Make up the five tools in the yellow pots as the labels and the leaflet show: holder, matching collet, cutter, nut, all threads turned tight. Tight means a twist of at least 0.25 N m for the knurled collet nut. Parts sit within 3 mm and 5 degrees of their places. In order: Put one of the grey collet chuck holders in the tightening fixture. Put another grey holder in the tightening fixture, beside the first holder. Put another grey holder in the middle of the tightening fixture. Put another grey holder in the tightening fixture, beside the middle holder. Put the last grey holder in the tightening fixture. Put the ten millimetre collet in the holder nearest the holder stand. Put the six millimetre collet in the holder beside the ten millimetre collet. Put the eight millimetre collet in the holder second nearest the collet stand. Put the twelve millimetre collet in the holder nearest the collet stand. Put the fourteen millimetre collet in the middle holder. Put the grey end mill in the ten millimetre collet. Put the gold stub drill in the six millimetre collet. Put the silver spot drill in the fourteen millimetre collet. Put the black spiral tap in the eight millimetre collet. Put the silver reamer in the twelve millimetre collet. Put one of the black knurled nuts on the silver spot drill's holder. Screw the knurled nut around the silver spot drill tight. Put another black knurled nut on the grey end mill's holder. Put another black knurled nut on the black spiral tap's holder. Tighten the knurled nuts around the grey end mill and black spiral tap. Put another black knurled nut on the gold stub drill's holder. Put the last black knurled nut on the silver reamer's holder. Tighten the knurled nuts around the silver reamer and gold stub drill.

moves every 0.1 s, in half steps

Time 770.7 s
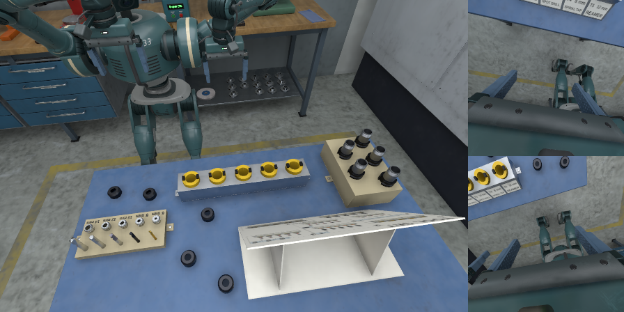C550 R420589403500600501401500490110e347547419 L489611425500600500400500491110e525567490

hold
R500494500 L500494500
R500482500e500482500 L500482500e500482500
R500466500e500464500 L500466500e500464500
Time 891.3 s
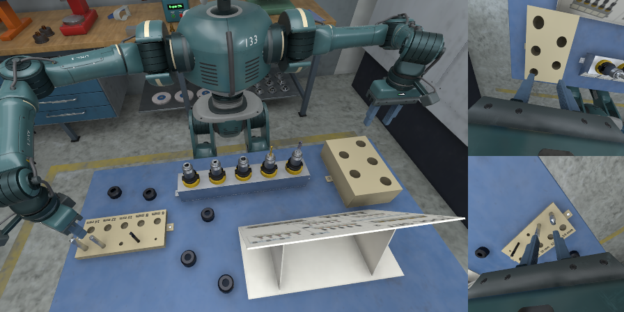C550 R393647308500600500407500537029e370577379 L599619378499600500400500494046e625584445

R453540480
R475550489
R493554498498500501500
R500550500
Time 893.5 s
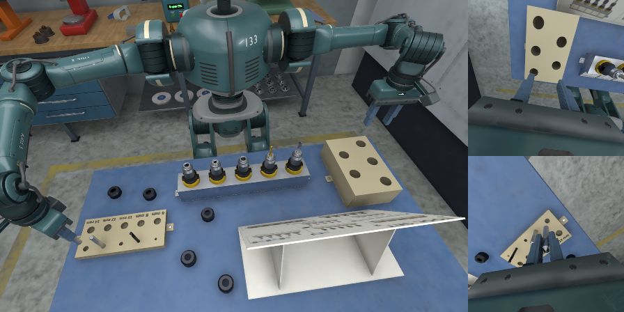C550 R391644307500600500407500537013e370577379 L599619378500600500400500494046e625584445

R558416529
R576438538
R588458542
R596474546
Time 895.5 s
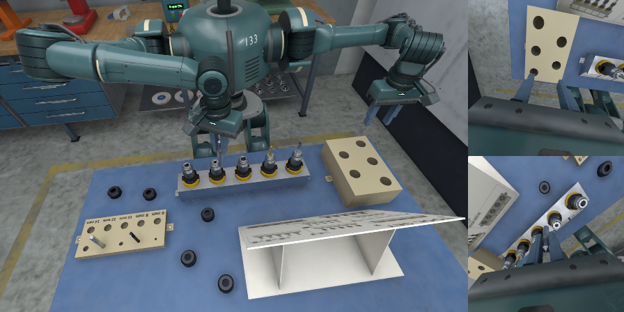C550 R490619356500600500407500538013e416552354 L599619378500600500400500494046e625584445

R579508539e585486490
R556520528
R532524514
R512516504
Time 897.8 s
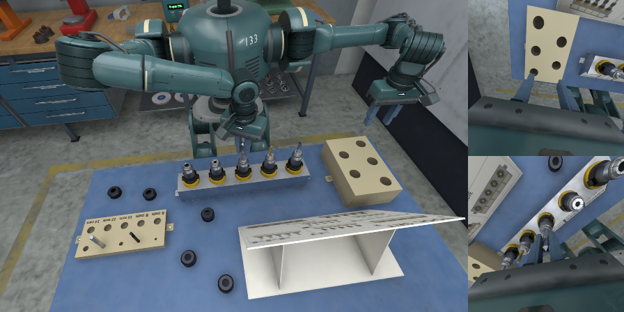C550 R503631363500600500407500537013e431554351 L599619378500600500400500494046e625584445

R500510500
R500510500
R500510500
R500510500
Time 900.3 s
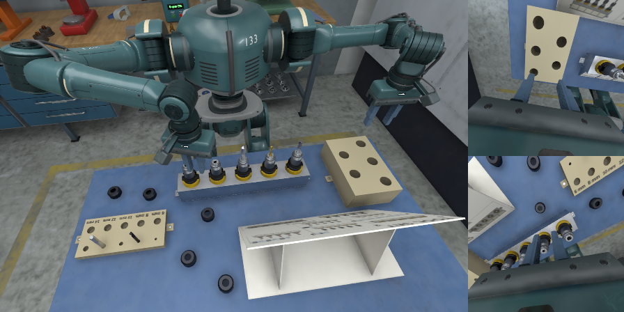C550 R470625341500600501402500519022e399560358 L599619378499600500400499494046e625584445

R419546447498490501500
R419544447498490501500
R419546447501490502500
R421544448501490502500
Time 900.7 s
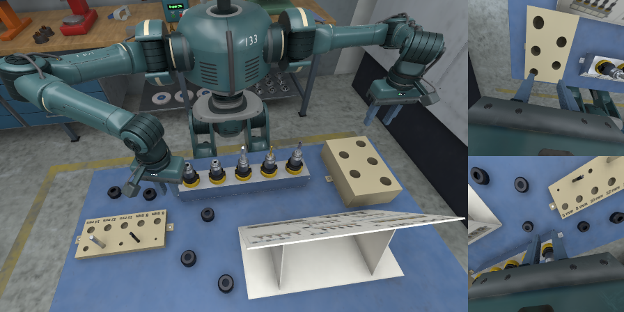C550 R452635329500600501401500511022e387568363 L599619378499600500400499494046e625584445

R420544449500492500500
R422542450498492501500e471522520
R425544452498490501500e480518515
R429544452500490500500
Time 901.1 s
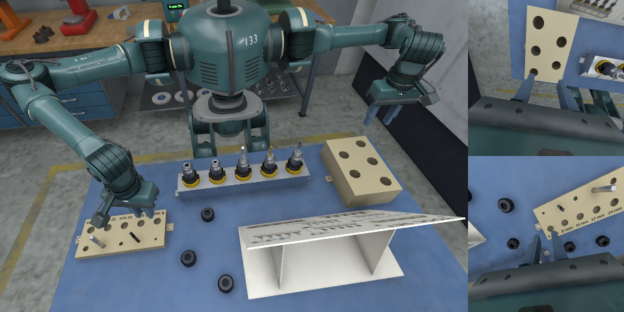C550 R436645319500600500400500504022e381573367 L599619378500600500400500494046e625584445

R432546455500490500500
R443548462498492501500
R465554478
R485554492
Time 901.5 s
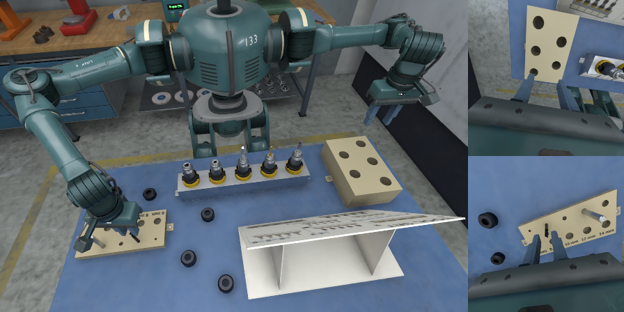C550 R426656312500600500400500500022e379578368 L599619378500600500400500494046e625584445

R497548497
R499538498500498500500
R500520500
hold
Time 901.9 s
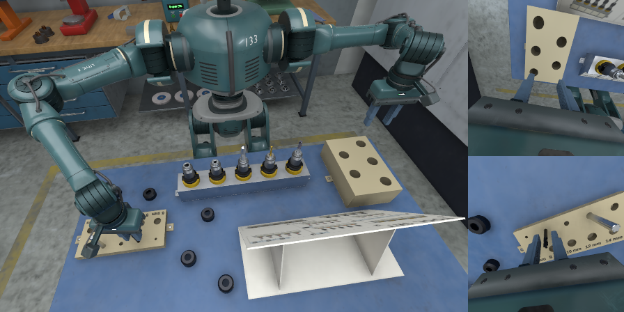C550 R426662312500600500400500499022e380582367 L599619378500600500400500494046e625584445

hold
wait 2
R500500500500500500478
hold
hold
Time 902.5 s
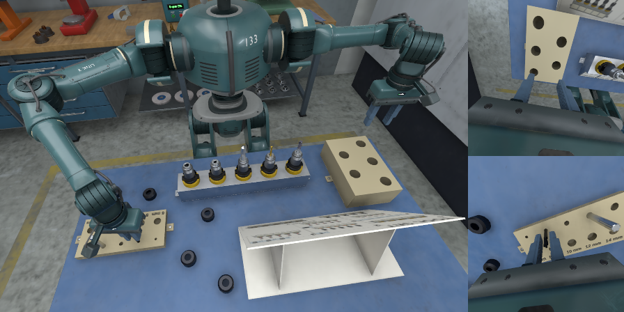C550 R426662312500600500400500499011e380582367 L599619378500600500400500494046e625584445

hold
hold
hold
R503492501
R503466501
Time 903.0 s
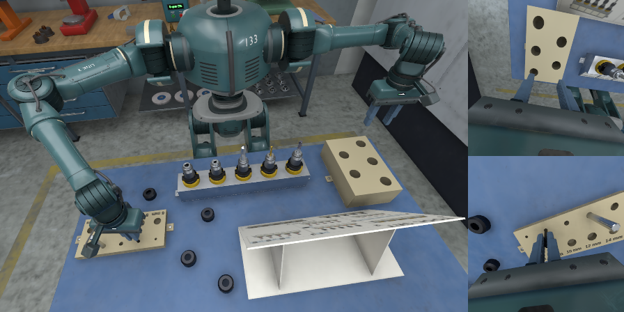C550 R426662312500600500400500499007e380581367 L599619378500600500400500494046e625584445

R508440506e494474508
R523422520e495462510
R544418536e498468507
R560428552e501474504
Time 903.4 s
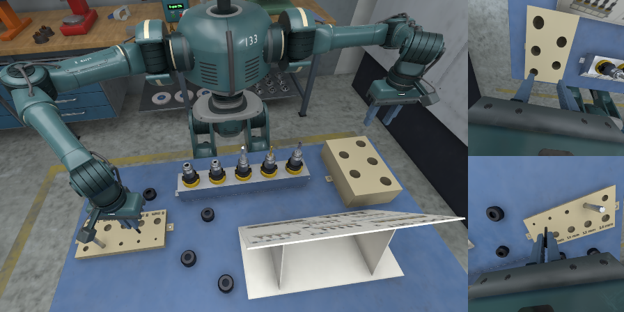C550 R431647316500600500400500499007e379575369 L599619378500600500400500494046e625584445

R570442559e509472497
R576452563
R579458564
R581460566
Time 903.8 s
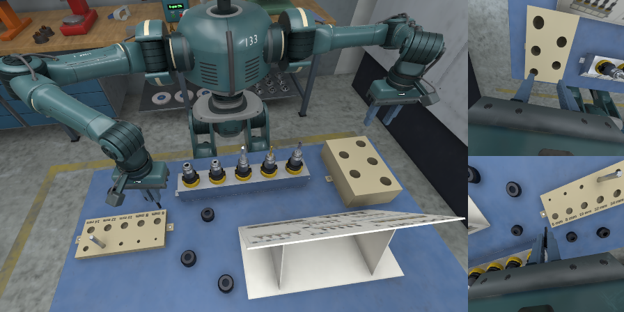C550 R447635329500600500400500499007e382570367 L599619378500600500400500494046e625584445

R579462566
R579460566e542466475
R579462566e551460475
R575464561
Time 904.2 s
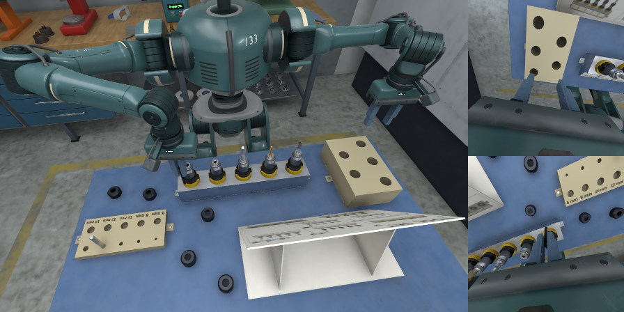C550 R463627344500600500400500499007e391562362 L599619378500600500400500494046e625584445

R573468560
R570476559
R564488552
R547504539
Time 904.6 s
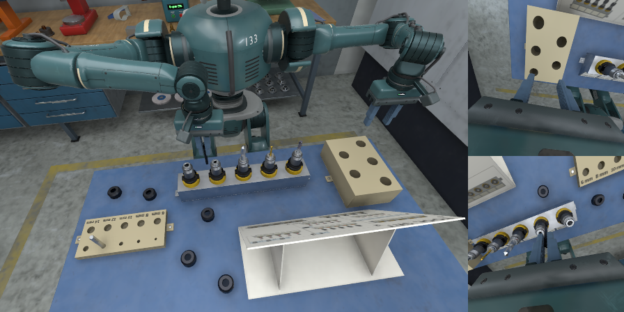C550 R478622356499600500400499499007e404556357 L599619378500600500400500494046e625584445

R527516523
R512512511e516494497
Re507492502
hold
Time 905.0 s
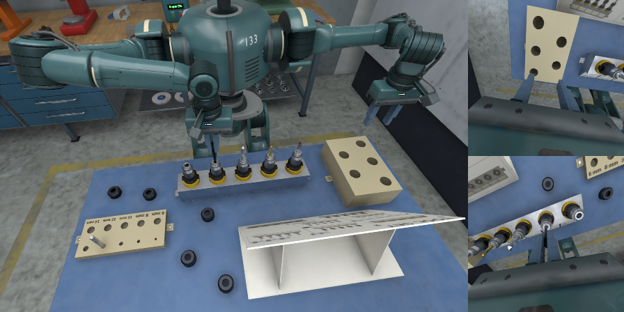C550 R482624360500600500400500499007e408555355 L599619378500600500400500494046e625584445

R500500500
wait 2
R500502500
R498506501
R498510501
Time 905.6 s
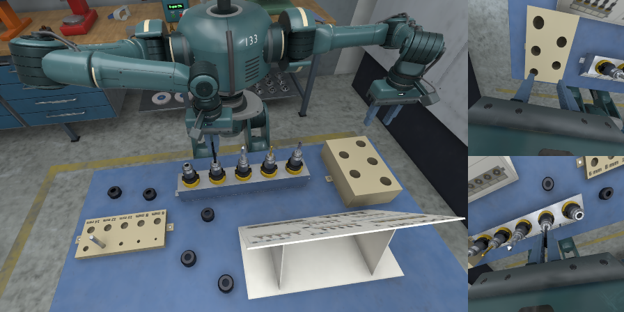C550 R482624360500600501400500499007e408556355 L599619378500600500400500494046e625584445

R499510498
R499510498
R500510500
R500512500498502501500
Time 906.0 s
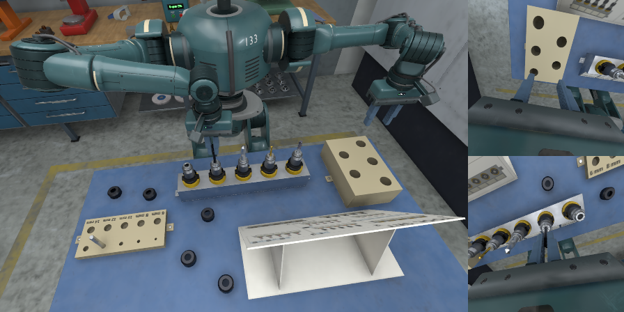C550 R482627360500600501400500499007e408557355 L599619378500600500400500494046e625584445

R500512500
R500512500
R500512500
R500510500
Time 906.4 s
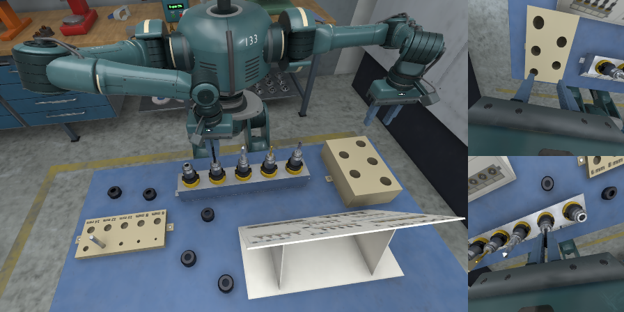C550 R482629360500600500400500500007e409558354 L599619378500600500400500494046e625584445

R500510500
R499510498
R499512498
R500512500
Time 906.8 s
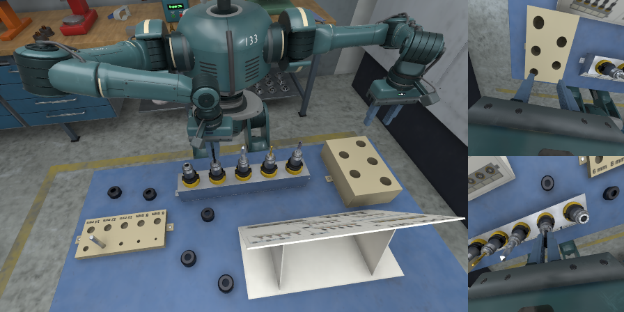C550 R482632360500600500400500500007e409559353 L599619378500600500400500494046e625584445

R500512500
R500510500
R499510498
R499510498
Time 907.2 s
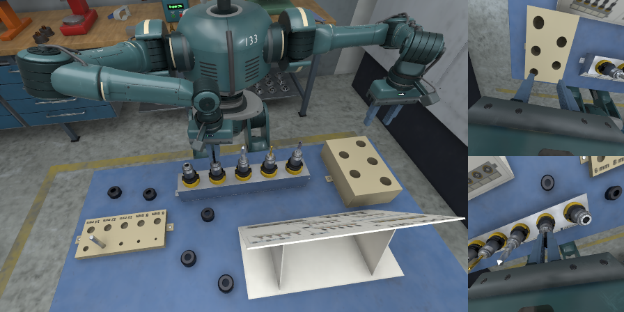C550 R482634360500600500400500500007e409560353 L599619378500600500400500494046e625584445

hold
R500500500
hold
hold
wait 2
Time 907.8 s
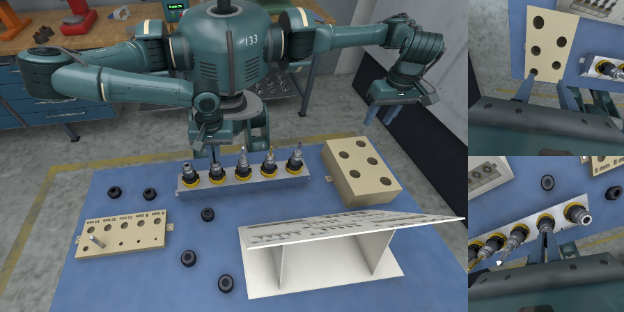C550 R482634360500600500400500500007e409560353 L599619378500600500400500494046e625584445

hold
R499500498500500500519
hold
R500500500
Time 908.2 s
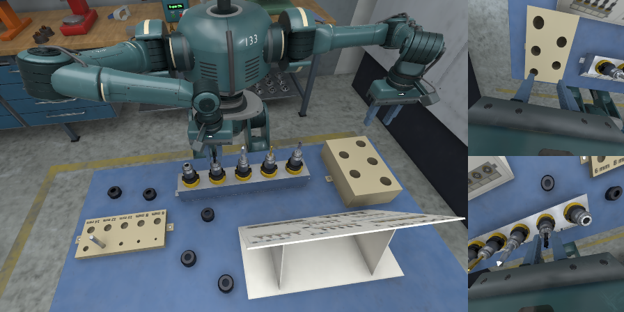C550 R482634359500600500400500500026e409560353 L599619378500600500400500494046e625584445

hold
R500490500
R500468500
R492446496
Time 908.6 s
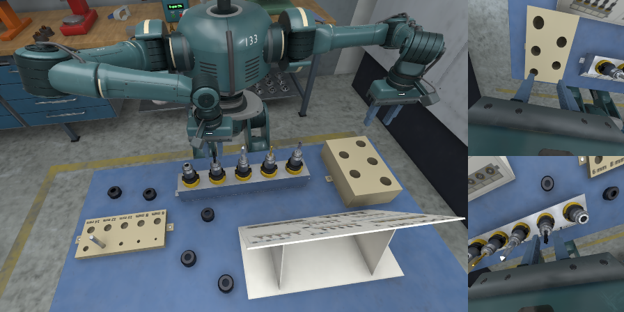C550 R482631359499600500400499500026e409559353 L599619378500600500400500494046e625584445

R473436484500504500500
R449446469500508500500
R428478455502508499500
R417508448500508500500e425524536
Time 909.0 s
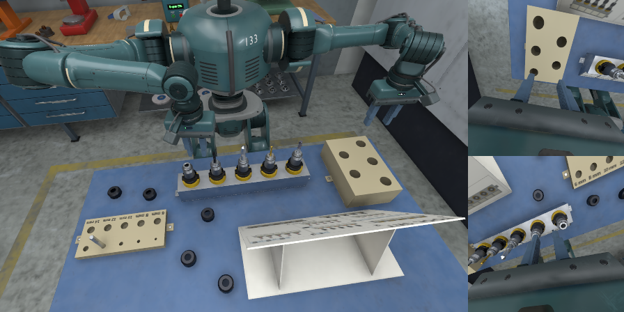C550 R470621352500600500400500505026e397558359 L599619378499600500400499494046e625584445

R414526447500508500500e430530536
R416530446500508500500e438532536
R414534447501508502500e443532536
R415534448499506503500
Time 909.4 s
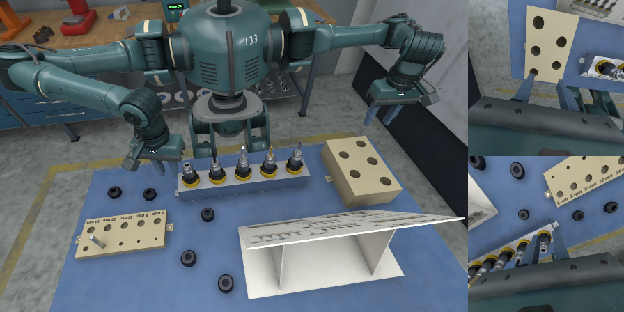C550 R451628340500600501401500511026e383565367 L599619378499600500400499494046e625584445

R417534448498506501500
R416534446500508500500
R417534448500508500500
R414534447500506500500
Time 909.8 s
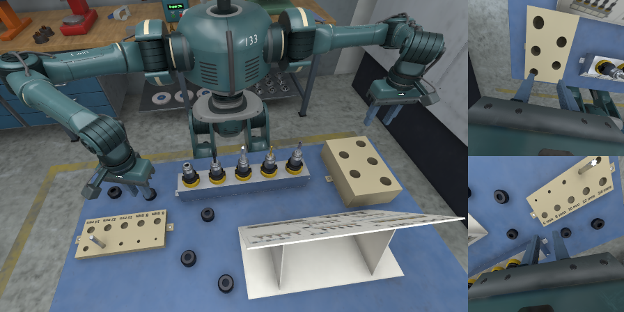C550 R433635329501600500401501516026e375572374 L599619378499600500400499494046e625584445

R414534447500506500500
R417532448499508503500e489510512
R423532452499506503500
R429530452498506501500
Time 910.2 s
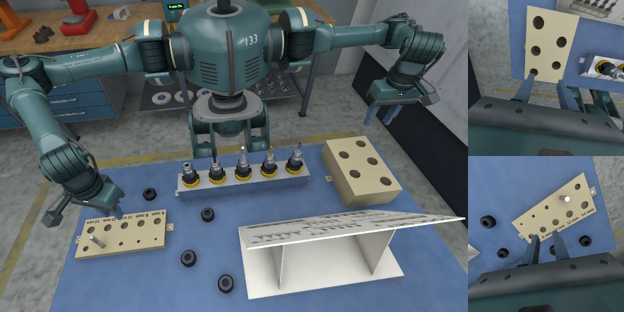C550 R418642319500600500402500520026e372575377 L599619378500600500400500494046e625584445

R430532454500508500500
R433534457500508500500
R444538464
R459546474498502501500
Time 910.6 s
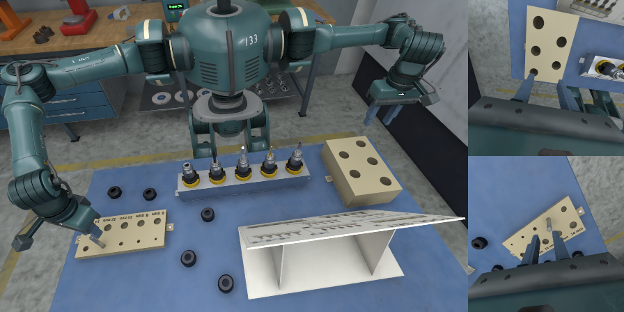C550 R402651309501600501403500525026e372579376 L599619378500600500400500494046e625584445

R481550487
R494552496
R500546500
R500536500
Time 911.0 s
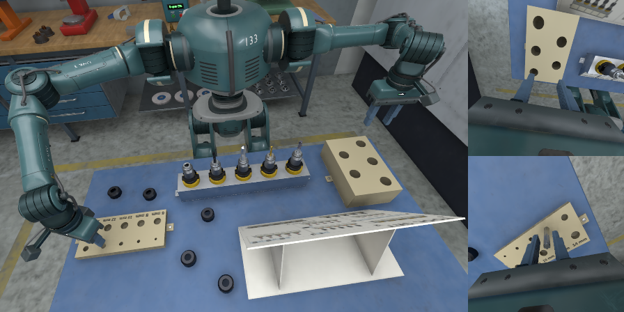C550 R401661308500600500403500525026e373582374 L599619378500600500400500494046e625584445

R500518500
hold
hold
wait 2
R500500500500500500474
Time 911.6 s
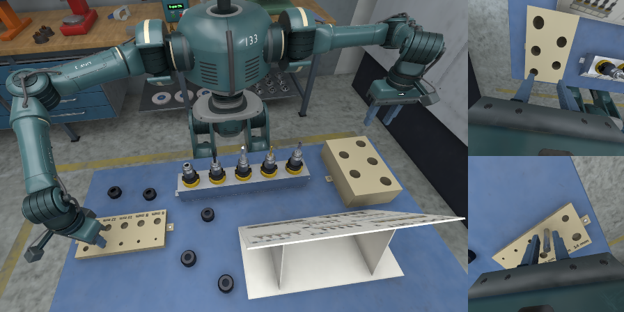C550 R401662308500600500403500525026e373583374 L599619378500600500400500494046e625584445

hold
hold
hold
hold
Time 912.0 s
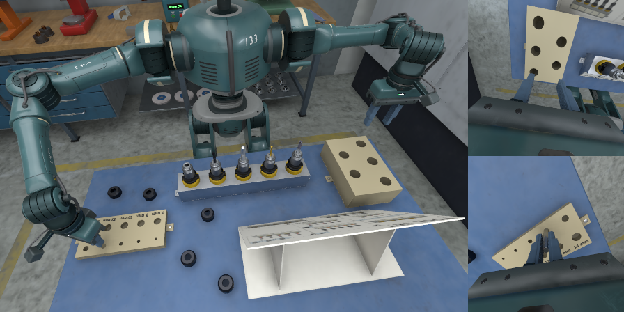C550 R401662308500600500403500525011e373583374 L599619378500600500400500494046e625584445

R500496500
R500474500e499486503
R503450503e494480508
R517430513e491474516
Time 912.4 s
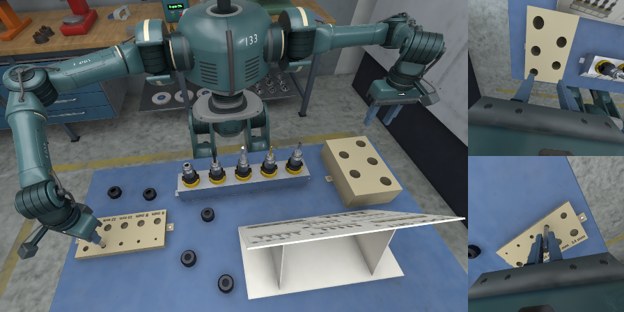C550 R402655309500600500403500525011e373581375 L599619378500600500400500494046e625584445

R532422527
R549428540
R562440551
R570452557
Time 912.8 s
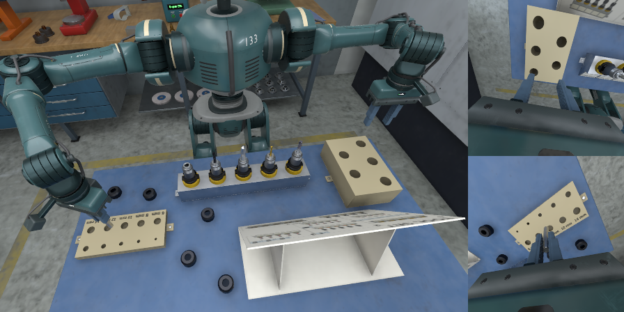C550 R413641318500600499403500525011e370576379 L599619378500600500400500494046e625584445

R574460557
R577464559
R577464560
R575464561e511476490
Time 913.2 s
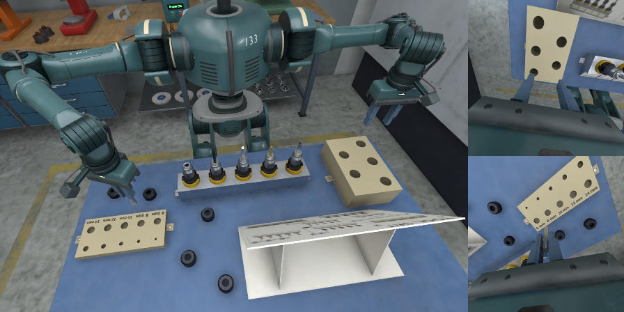C550 R429633331500600500403500525011e371574379 L599619378500600500400500494046e625584445

R575466559
R575466559
R575466559
R572468556
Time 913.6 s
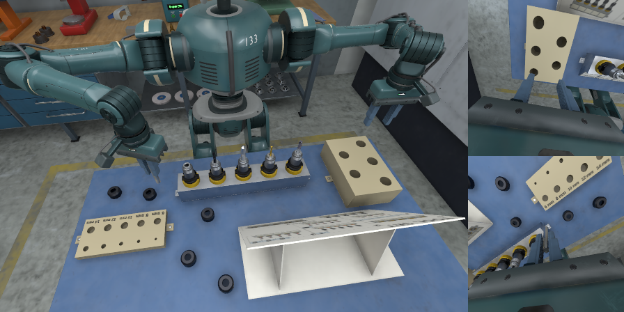C550 R445625343500600500403500525011e375568375 L599619378500600500400500494046e625584445

R568472553
R566480552e539464472
R563488550
R546502537
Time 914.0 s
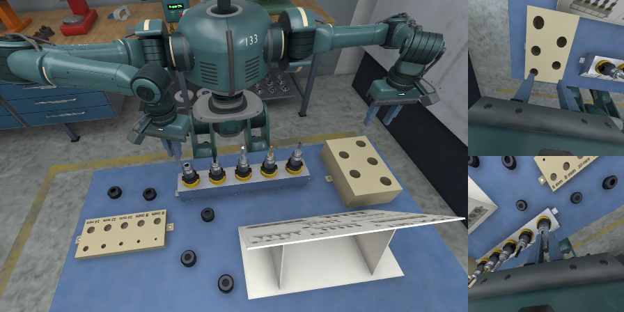C550 R458622354500600500403500525011e383561369 L599619378500600500400500494046e625584445

R531516523
R514514510
hold
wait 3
R498502501
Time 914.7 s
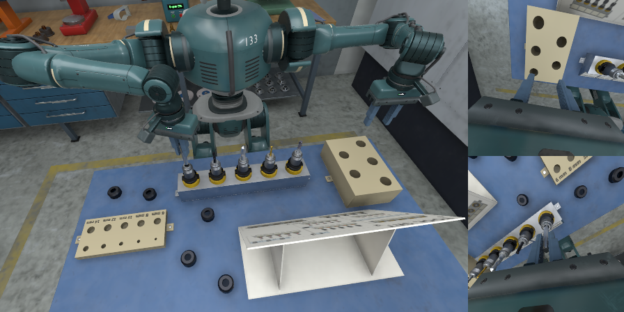C550 R461624356500600500403500525011e386561366 L599619378500600500400500494046e625584445

R498508501
R498512501
R500510500
R500510500
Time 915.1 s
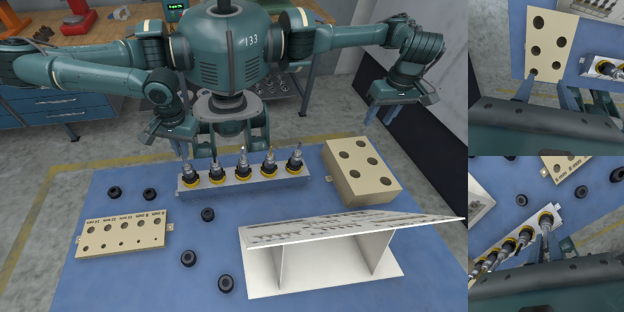C550 R461626356500600500403500525011e386562366 L599619378500600500400500494046e625584445

R500512500
R500512500
R500510500
R500510500
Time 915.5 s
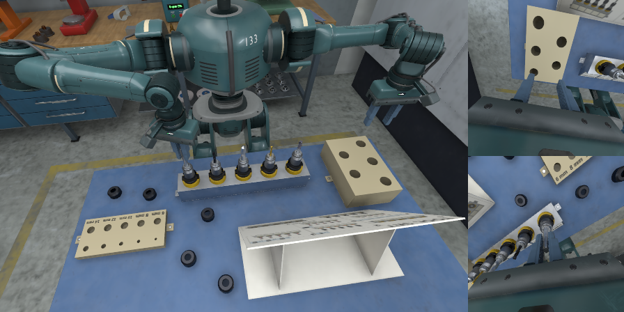C550 R461628356500600500403500525011e386563365 L599619378500600500400500494046e625584445

R500510500
R500510500
R500512500
R500512500
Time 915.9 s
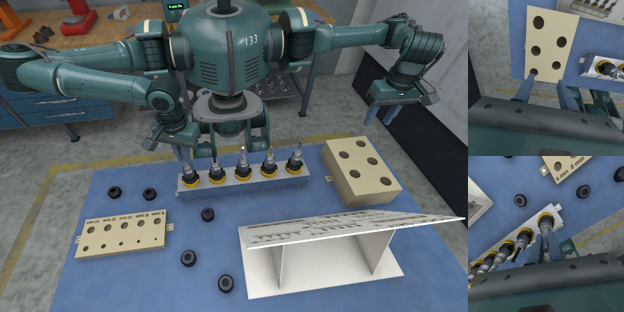C550 R461631356500600500403500525011e387564365 L599619378500600500400500494046e625584445

R500512500
R500510500
R500510500
R500510500
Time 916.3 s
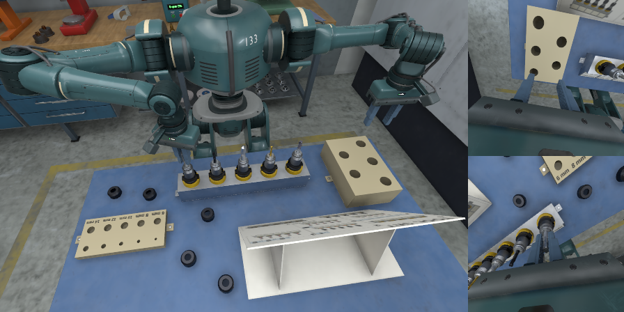C550 R461633356500600500403500525011e387565364 L599619378500600500400500494046e625584445

R500512500
R500508500
R500500500
hold
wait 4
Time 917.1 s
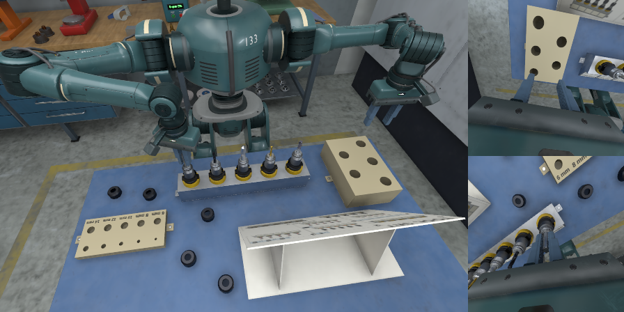C550 R461634357500600500403500525011e387566364 L599619378500600500400500494046e625584445

R500500500500500500540
R500500500500500500540
R500500500498500501540
R500500500498500501532
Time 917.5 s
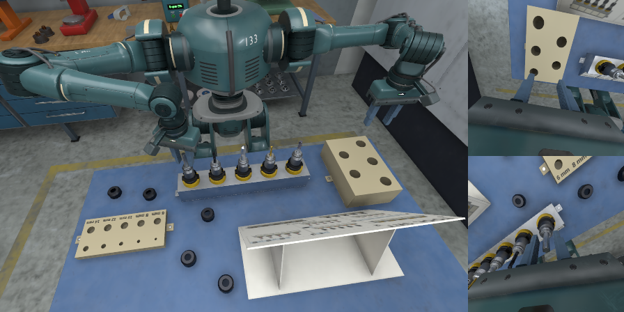C550 R461634357500600500403500525029e387565364 L599619378500600500400500494046e625584445

R500500500500500500500
hold
hold
hold
hold
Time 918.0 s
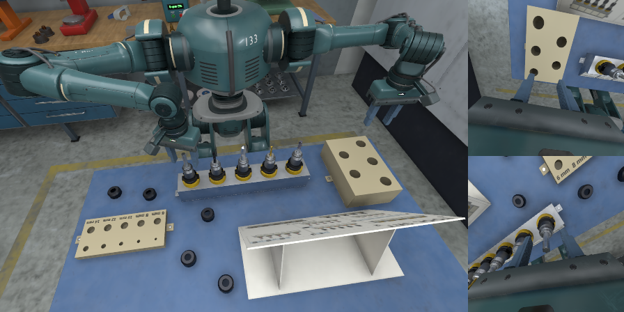C550 R461634357500600500403500525056e387565364 L599619378500600500400500494046e625584445

R500482500
R500456500
R499454485500498500500
R501472466500494500500
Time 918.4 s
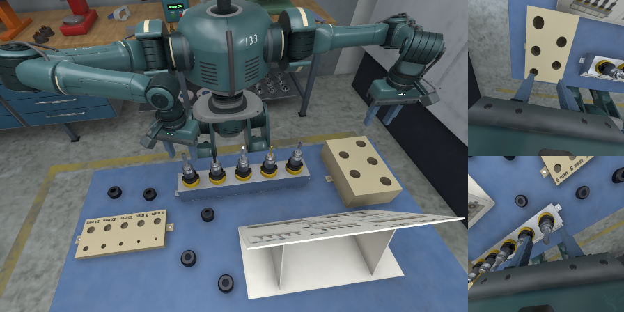C550 R461628355500600500403500524056e386563365 L599619378500600500400500494046e625584445

R502500451500484500500
R503524440501476502500
R504538435501476502500
R504542435500478500500e519516481
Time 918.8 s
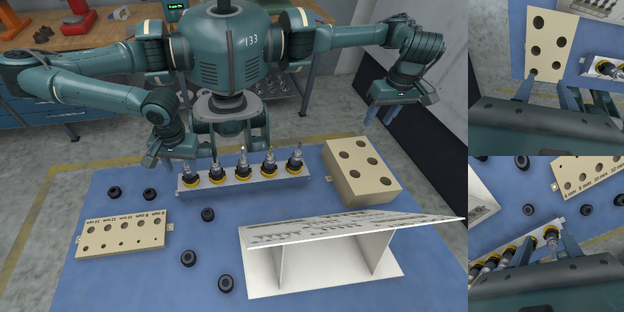C550 R461631343500600500400500510056e389566362 L599619378500600500400500494046e625584445

R502546430500478500500
R504550423498476501500
R504556417498476501500
R505558414497474499500
